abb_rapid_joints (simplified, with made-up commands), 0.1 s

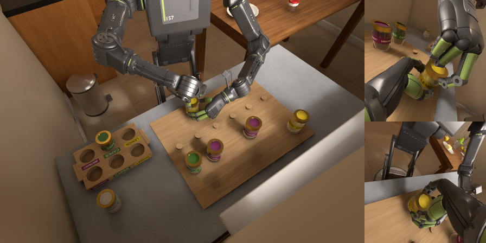R joints 90 18 -104 76 131 -81 -100, 425 -31 951, 1 0 -100, -87 50 -1, 53, tips 15 13 124, 24 81 125, 6 81 125, -9 40 60, -21 40 54. L joints 30 30 -48 92 96 -45 10, 428 -23 893, -44 -76 -49, -86 50 -1, 52, tips 15 -14 124, 24 -81 126, 7 -80 125, -10 -43 56, -22 -41 51. Torso joints 457. Base. Camera 979 -170 1650, -55 9 -83, 22 97 -4
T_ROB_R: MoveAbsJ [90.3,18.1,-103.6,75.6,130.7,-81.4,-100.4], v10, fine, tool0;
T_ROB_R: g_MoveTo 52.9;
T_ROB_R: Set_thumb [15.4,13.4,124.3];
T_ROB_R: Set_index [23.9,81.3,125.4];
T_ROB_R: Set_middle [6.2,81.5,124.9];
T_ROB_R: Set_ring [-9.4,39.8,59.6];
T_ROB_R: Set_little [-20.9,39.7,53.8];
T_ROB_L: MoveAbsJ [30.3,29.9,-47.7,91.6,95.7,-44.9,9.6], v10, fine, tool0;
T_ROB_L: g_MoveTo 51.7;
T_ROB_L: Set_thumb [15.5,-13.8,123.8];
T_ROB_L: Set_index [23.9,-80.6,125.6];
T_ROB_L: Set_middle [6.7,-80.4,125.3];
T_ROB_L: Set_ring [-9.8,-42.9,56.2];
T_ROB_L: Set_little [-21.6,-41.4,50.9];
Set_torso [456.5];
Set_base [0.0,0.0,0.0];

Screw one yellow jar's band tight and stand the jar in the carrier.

T_ROB_R: MoveAbsJ [90.9,26.6,-104.8,86.2,129.0,-63.3,-78.8], v500, fine, tool0;
T_ROB_R: g_MoveTo 38.0;
T_ROB_R: Set_thumb [16.2,27.7,122.4];
T_ROB_R: Set_index [22.9,72.4,124.5];
T_ROB_R: Set_middle [6.2,72.5,123.9];
T_ROB_R: Set_ring [-9.5,39.8,58.4];
T_ROB_R: Set_little [-20.6,39.6,52.9];
T_ROB_L: MoveAbsJ [29.9,29.6,-47.8,90.7,95.7,-44.9,8.6], v40, fine, tool0;
T_ROB_L: g_MoveTo 37.2;
T_ROB_L: Set_thumb [12.2,-29.7,121.3];
T_ROB_L: Set_index [23.1,-73.2,124.3];
T_ROB_L: Set_middle [5.6,-71.4,123.9];
T_ROB_L: Set_ring [-9.9,-43.2,56.1];
T_ROB_L: Set_little [-20.9,-40.6,51.6];
Set_torso [460.1];
